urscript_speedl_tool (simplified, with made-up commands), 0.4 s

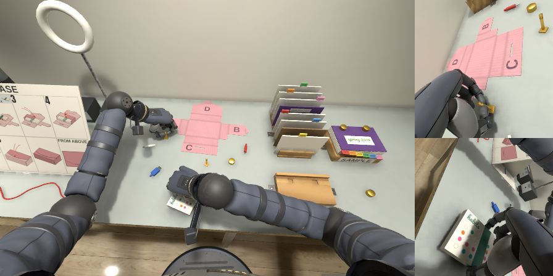R -65 579 221, 10 97 24, -92 0 39, 49, tips 15 2 125, 15 88 124, 6 44 64, -10 41 57, -22 41 51. L -157 592 450, 0 100 -1, -89 0 -46, 0, tips 18 -36 106, 19 -52 107, 7 -44 64, -10 -41 57, -22 -41 52. Base. Camera 1409, 0 81 59, 100 0 0

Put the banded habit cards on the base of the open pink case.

right: speedl(in_tool([-0.052, 0.007, -0.063, 0.10, 0.00, 0.39]), a=5)
right: rq_move(163)
right: set_thumb([0.000, 0.000, 0.000])
right: set_index([0.000, 0.000, 0.000])
right: set_middle([0.000, 0.003, -0.001])
right: set_ring([-0.001, 0.004, -0.002])
right: set_little([-0.001, 0.002, -0.002])
left: speedl(in_tool([0.020, 0.048, -0.013, 0.00, 0.00, 0.00]), a=5)
left: rq_move(255)
left: set_thumb([0.000, 0.000, 0.000])
left: set_index([0.000, 0.000, 0.000])
left: set_middle([0.000, -0.003, -0.001])
left: set_ring([-0.001, -0.006, -0.004])
left: set_little([0.000, 0.000, 0.000])
set_base([0.000, 0.000, 0.000])
